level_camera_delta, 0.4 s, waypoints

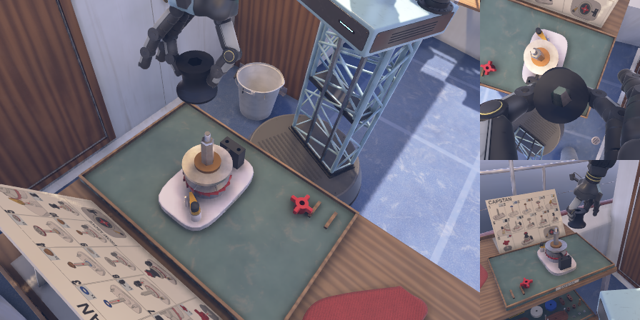R -56 418 537, -13 94 -31, -92 0 40, 50, tips 0 -37 175, 30 95 176, 0 36 178, -30 95 176. Camera 699, 5 79 61, 100 -7 0

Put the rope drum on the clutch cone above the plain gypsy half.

R522509418500499500486t500518495i500500500m500467489r500500500
